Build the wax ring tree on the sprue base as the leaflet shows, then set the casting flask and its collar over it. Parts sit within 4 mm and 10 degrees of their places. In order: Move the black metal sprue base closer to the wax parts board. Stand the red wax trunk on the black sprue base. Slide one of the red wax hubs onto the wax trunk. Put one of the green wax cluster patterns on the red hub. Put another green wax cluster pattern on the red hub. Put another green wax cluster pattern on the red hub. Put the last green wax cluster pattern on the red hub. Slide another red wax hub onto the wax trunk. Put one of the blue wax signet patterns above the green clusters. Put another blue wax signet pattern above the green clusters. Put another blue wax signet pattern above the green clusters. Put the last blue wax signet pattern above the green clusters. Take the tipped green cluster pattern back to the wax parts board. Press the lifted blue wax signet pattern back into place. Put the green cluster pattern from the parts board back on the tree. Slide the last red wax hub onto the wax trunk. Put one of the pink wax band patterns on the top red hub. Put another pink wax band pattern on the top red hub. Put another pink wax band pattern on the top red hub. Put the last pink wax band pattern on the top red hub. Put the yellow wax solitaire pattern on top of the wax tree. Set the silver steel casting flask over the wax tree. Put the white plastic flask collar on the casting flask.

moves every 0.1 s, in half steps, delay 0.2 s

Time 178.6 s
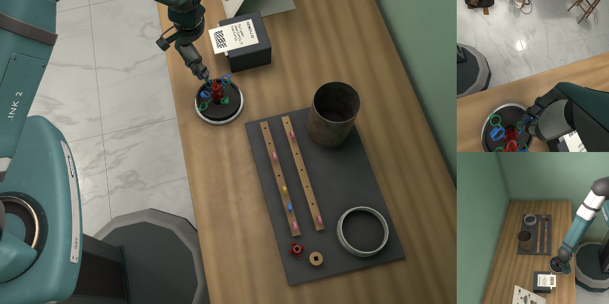C568 R473714382539580454448560561000t515542624i524553626m506553625e444586342

R502504500
R502502498
R502502496
R500500496500502500500
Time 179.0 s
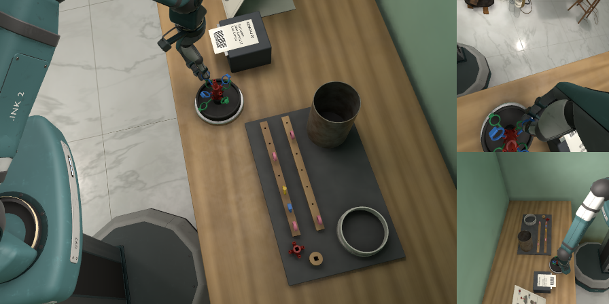C568 R474715382539580454448560561000t515542624i524553626m506553625e445587342

R500500498
hold
hold
Rt500497500i500499500m500499500
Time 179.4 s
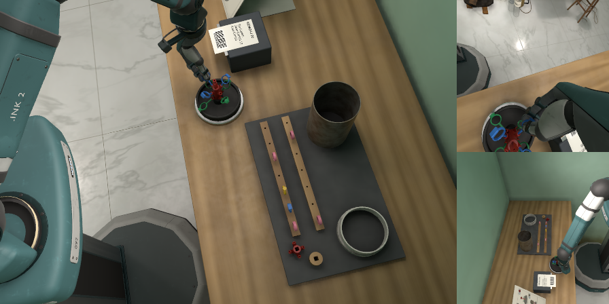C568 R474715382538580454449560561000t515542624i524553626m506553625e445587342

Rt500498500i500499500m500499500
Rt501499499i500499500m500500499
Rt501498500i500500499m500501500
Rt501497500
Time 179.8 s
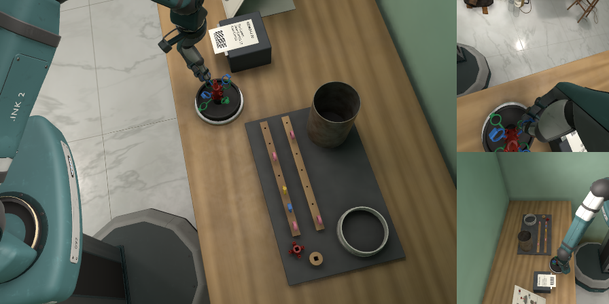C568 R474715382538580454449560561000t515540624i524553626m506552626e445587342

hold
Rt501499500
Rt500501501i500500501m500499500
Rt499500501
